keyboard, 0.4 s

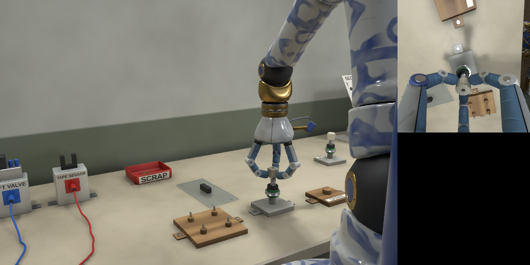R 170 297 792, 0 100 0, -33 0 -94, 23, tips 0 -20 132, 16 9 132, -17 10 133. Base. Camera 379, -1 23 97, 100 3 0

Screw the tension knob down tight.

> e42 x17 thumb 0 4 -1 index -3 -2 -2 middle 4 -3 -2
